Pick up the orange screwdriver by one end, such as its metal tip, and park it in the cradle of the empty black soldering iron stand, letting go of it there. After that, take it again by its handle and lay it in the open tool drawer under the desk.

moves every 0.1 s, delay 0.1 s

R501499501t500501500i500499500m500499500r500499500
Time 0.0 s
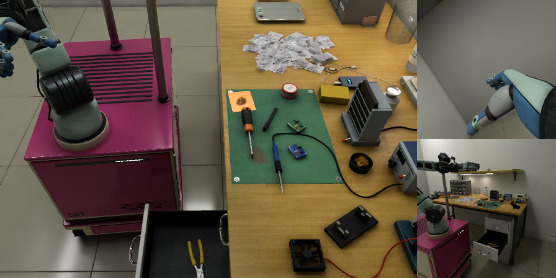C548 R415592385587521456460478411081t513490603i518589604m503590605r489590602l476588586e336588522

R506503497502499500500t500504501i500498501l500499500
R515510492505496501500t500509502i500496501m500497500r500498500l500499501
R526517488509494501500t500501500i500499500m500498500
R534522484512492501500t500499500i500499500m500498500r500498500l500498501
R539527483514491502500l500499501
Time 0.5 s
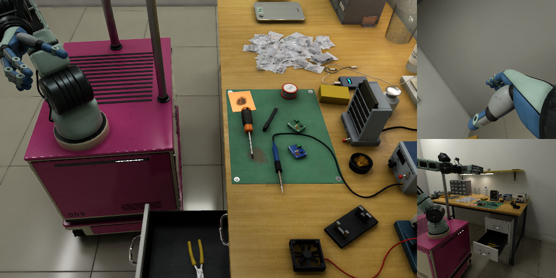C548 R423598381590526464467487407079t513495604i518586605m503587605r490588602l476587586e336584514

R541531485515491502500t500500501i500499500m500498500r500498500l500498501
R541533487517492501500
R542534489517493501500t500501500i500498500m500499500l500501499
R541534493517494502500t500503501i500497501m500499500r500498500l500499500
R540535495518495502500t500509502i500494501m500497500r500497500l500498501
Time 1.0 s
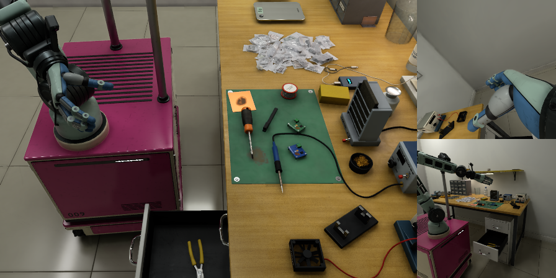C548 R445616374593536488481515403078t513494605i518584605m503585605r490586602l476585587e339575486

R539537497518496502500t500503501i500497501m500499500
R539538500518497503500t500511502i500494501m500497501r500498500
R539538503518498504500t500497499i500501500m500499500l500499501
R539539506518500505500t500510501i500495500m500495500r500498500l500498501
R538537510517502506500t500495498i500502499m500498500l501500500
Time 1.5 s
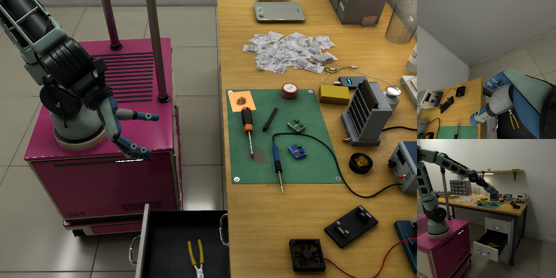C548 R467637375590542507485547413066t513501606i518579606m503582606r490582602l476583588e355569464

R537537514516503508500t500500499i500501500r500497500l500498501
R536534519515504509500t500511500i500495500m500496500r500498500
R536532524514505510500t500499500i500499500m500499500r500498500l500497501
R535528530513507511500t500509500i500494500m500496500
R532523535512508512500t500494498i500502499m500499500r500498500l500498501e539503508
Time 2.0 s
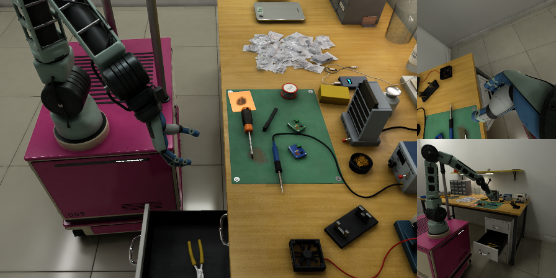C548 R487657385583553514469566431058t513506606i518576606m503578606r490579602l477579590e386566462

R530518540510509512500i500501499
R530516545509510513500t500498500i500500499m500498500r500497500l500498501
R526513545509511513500t500509500i500493500m500495499
R525511548508511513500t500499500i500499500m500499500r500499500
R523510549508511513500t500500499i500499500m500499500r500498500l500499500e532508522
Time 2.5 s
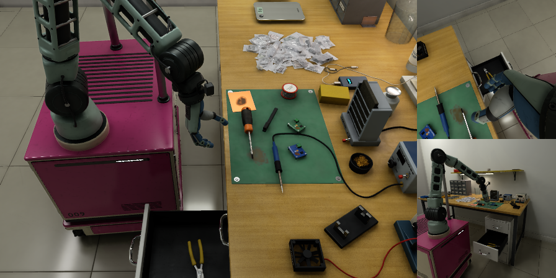C548 R502667408571570510442566452051t513509605i518572605m503574605r490576602l477577591e405569468

R522510550507512512500t500497499m500499500r500498500l500498501
R521509550507512512500r500498500
R521510551507513512500m500499500
R514507536505509509500
R506503517502504504500e508503502
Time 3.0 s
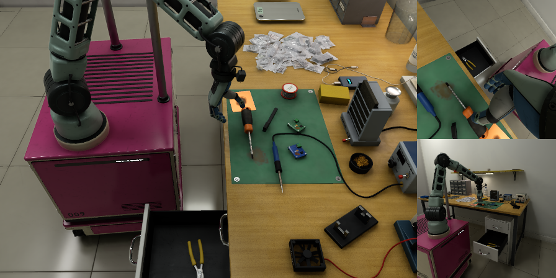C548 R514673434555583505420554476054t513506604i518572605m504573605r490574602l477575592e422574481

Re498498491
R500499502t500501500i500499500m500499500r500498500l500499500
R506504517502504503500e509504500
R514510535504509508500t500502500i500498500m500498500r500498500l500498500e520509502
R515513539504511509500t500506500i500497500m500499500e523510499
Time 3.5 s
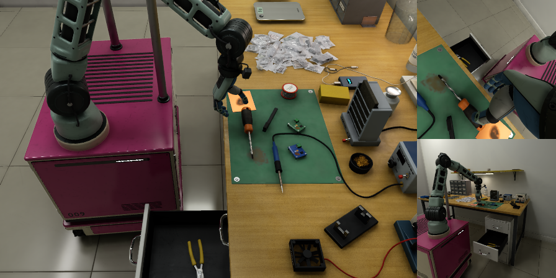C548 R516675442551586504416551483053t513507604i518572605m504572605r490572602l477574592e425576481

R512514533503509507500t500502500i500498500m500498500r500498500l500498500e521510500
R508515522502506504500t500506500i500497500m500498500e517509503
R504515513501503502500t500499500i500499500e513507500
R501509506501502501500i500501500e506503497
Ri500501500
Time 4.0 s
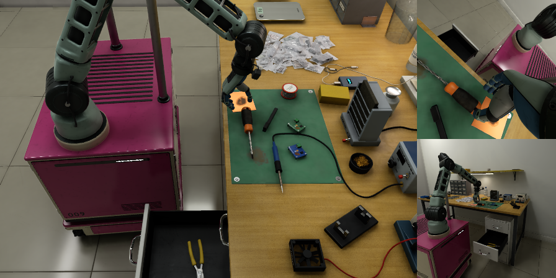C548 R521684454542591502410542495045t513511604i518568605m504570605r490570602l477571592e435581481

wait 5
R499498501
hold
hold
hold
R503508499t500503500i500499500m500499500r500498500l500498500
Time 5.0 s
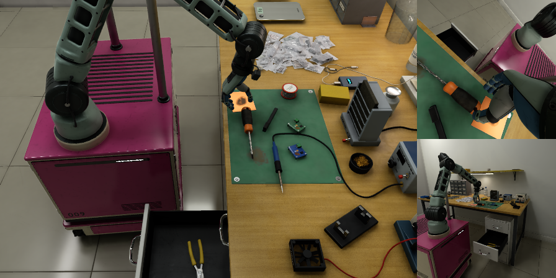C548 R521684455542591502409542496048t513509604i518569605m504570605r490570602l477571592e435581481

R507516498t500510500i500495500m500497500r500496500l500497500
R509520498t500505500i500498500m500499500
R509520498500501500500t501514498i500492499m500495499r500497500l500497500
R508517499t500501500i500499500m500499500
R506512500t500509499i500494500m500496500
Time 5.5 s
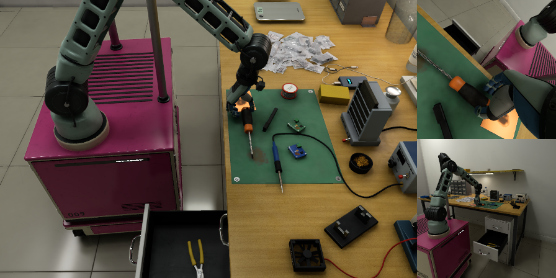C548 R525693454542591502409542497032t513520604i518563605m504566605r490566602l477568592e442585481

R502506501t500493501i500502500m500499500
R499503501t500495500i500501500
Rt501499500i500497500m500496500r500496500l500496500
Rt501500500r500495500
Ri500497501m500496501r500495500l500496500
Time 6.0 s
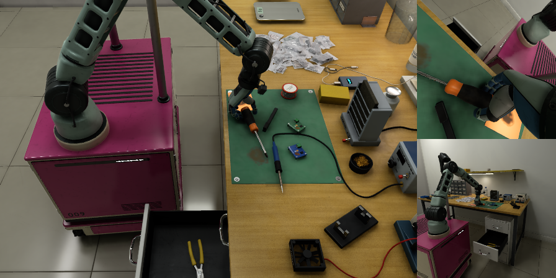C548 R526695454542591502409542497035t512514604i517560605m504562605r490564602l477565592e445587481

Ri500497500m500496500r500495500l500495500
Ri500496500m500495500r500495500l500495500
Ri500495500m500495500r500495500l500495500
Rm500495500r500495500l500495500
Ri500496500m500495500r500495500l500494500
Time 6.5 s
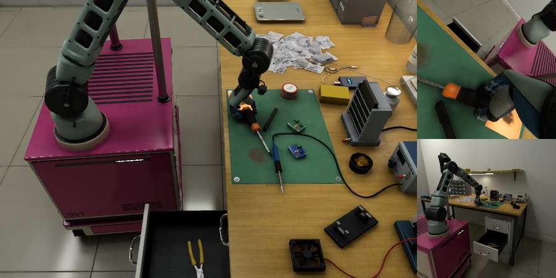C548 R526696454542591502409542497030t513513605i517555605m504556605r490556602l476557592e445587481

Ri500501500m500497500r500495500l500494500
Rt500515498i500495499m500498499r500498499
Rt501528493i500489496m500496497r500497499
Rt503536488i499484493m500493496r500495498
Rt503533489m500492496
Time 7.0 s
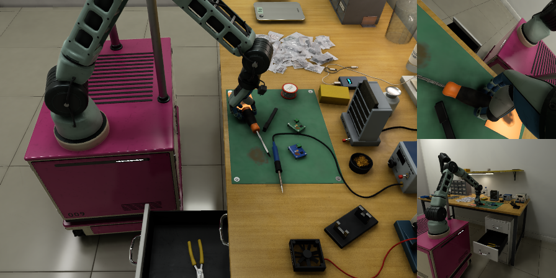C548 R526696454542591502409542497025t513516604i518553605m504554605r489554603l476551592e445587481

Rt503533489i499482493m500490497l501498500
Rt503532489
Rr501494498
hold
R499498500
R499489500
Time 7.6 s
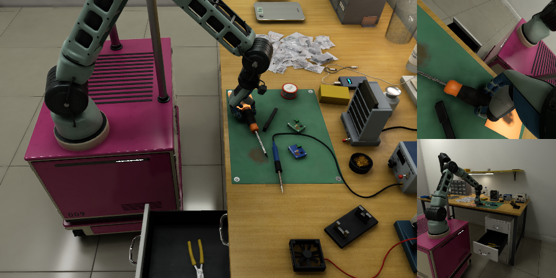C548 R526696454542591502409542497024t513516604i517553605m503553605r489554603l477549592e445587481

R500478499499500500500
R502468495497498499500
R505462489495495498500t499532489i500480492
R506467483492491497500
R508476480489488497500
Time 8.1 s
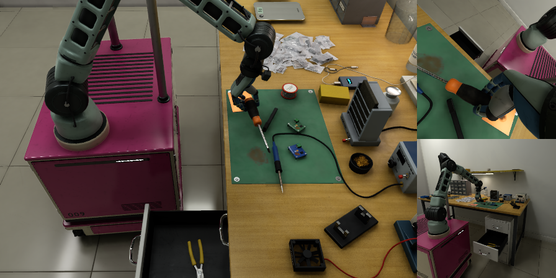C548 R528681450544590499411543490023t516517604i519553605m503552605r489552602l477549592e440583481

R509484478488487497500
R509487476487487497500
R509489476487487497500
R510491476487487498500t498532488i497481492
R511493474486487498500
